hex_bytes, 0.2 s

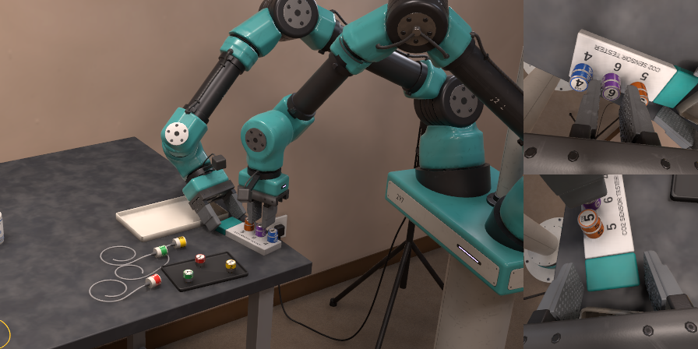R -34 851 1637, 56 65 -52, -69 0 -73, 66. L 43 818 1583, 1 100 0, -84 1 55, 24. Camera 875, 2 41 91, 100 -5 0

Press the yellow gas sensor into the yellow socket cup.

84680E7687FC7EF7E54BF96E7BF7AF7F88047AEBFA
